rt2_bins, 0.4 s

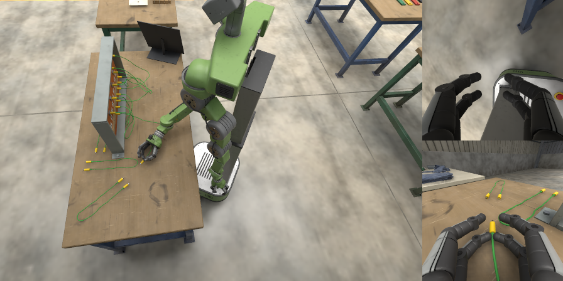R 340 368 867, 15 94 -31, 99 -16 0, 22, tips 18 -19 147, 18 19 146, -18 8 142, -18 -9 143. L -147 275 571, -27 11 -96, 96 1 -27, 40, tips 18 28 147, 18 -28 147, -18 -28 147, -18 28 147. Base. Camera -148 787 2112, 12 -48 -87, -93 -37 8

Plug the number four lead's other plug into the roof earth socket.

0 128 128 148 128 128 128 209 128 128 128 128 128 128 128 128 128 128 128 128 128 128 128 128 128 128 173 128 128 128 128 128 128 128 128 128 128 128 128 128 128 128
